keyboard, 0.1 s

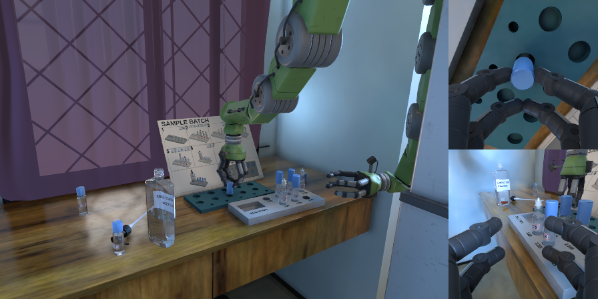R 366 356 934, -99 0 -15, -15 0 99, 43, tips 19 -29 146, 18 30 146, -18 29 147, -18 -29 147. L 35 398 1049, 0 100 -1, -86 0 51, 18, tips 19 16 146, 18 -18 146, -18 -6 142, -18 6 142. Base. Camera 1206, 0 25 97, 100 -1 0

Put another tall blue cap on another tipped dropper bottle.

R> x1 L> d9 r9 s7 q9 x15 thumb 0 1 1 index 0 -2 1 middle 0 -2 1 ring 0 2 1
